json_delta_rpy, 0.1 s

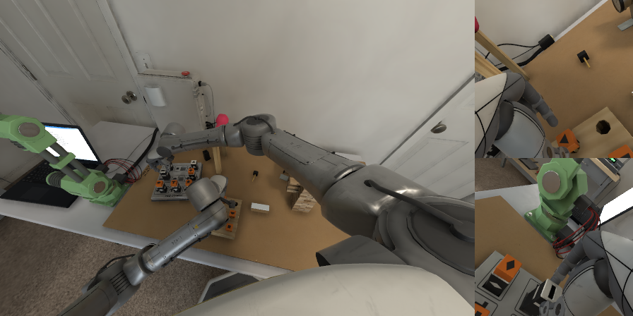R 676 170 94, 0 0 -100, 28 96 0, 11, tips 15 31 134, 16 69 135, 7 49 67, -12 47 60. L 463 -67 89, 0 0 -100, -87 50 0, 18, tips 15 -27 134, 17 -75 136, 7 -47 80, -11 -44 71. Base. Head -18 48. Camera 131 -24 696, 63 -21 -74, -31 -95 0

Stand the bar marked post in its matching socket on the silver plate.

{"right": {"position": {"x": 0.3, "y": 0.3, "z": -0.6}, "grip": 0.00}, "left": {"position": {"x": 0.3, "y": -0.4, "z": -1.4}, "rotation": {"roll": -0.1, "pitch": 0.0, "yaw": -0.2}}}
